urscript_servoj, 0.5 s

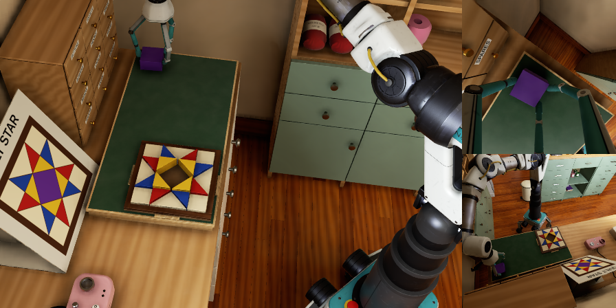R joints 23 108 -75 53 -38 63 -25, 198 -866 70, 0 0 -100, -76 65 0, 60, tips 0 -60 199, 21 13 200, -22 12 200. Torso joints 309. Base. Camera 855 156 1165, -43 -44 -79, -77 63 6
servoj([0.4031, 1.8885, -1.3119, 0.9247, -0.6661, 1.0967, -0.4303])
rq_move(167)
set_thumb([0.000, -0.060, 0.199])
set_index([0.021, 0.013, 0.200])
set_middle([-0.022, 0.012, 0.200])
set_torso([0.309])
set_base([0.000, 0.000, 0.0000])

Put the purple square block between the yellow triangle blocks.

servoj([0.3947, 2.0040, -1.2381, 1.1236, -0.7266, 1.0760, -0.3822])
rq_move(189)
set_thumb([0.000, -0.054, 0.200])
set_index([0.023, 0.010, 0.200])
set_middle([-0.022, 0.009, 0.199])
set_base([0.000, 0.000, -0.0001])
